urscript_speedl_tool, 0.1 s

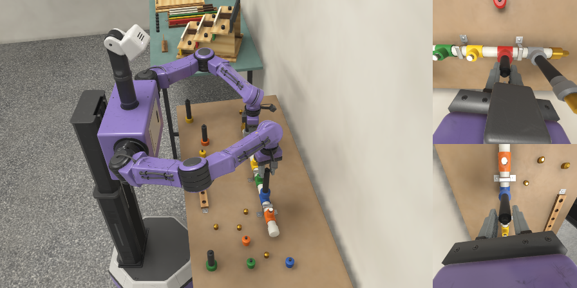R 149 1145 1035, 0 100 0, -95 0 -30, 34. L 112 1199 1317, 0 100 0, 3 0 100, 23. Base. Camera 2146, -3 69 72, 100 4 0

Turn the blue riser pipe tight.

speedl(in_tool([-0.003, -0.007, -0.004, -0.01, 0.01, -1.97]), a=5) # right
rq_move(164) # right
speedl(in_tool([0.000, 0.000, 0.004, 0.00, 0.01, 2.05]), a=5) # left
rq_move(254) # left
set_base([0.000, 0.000, 0.00])
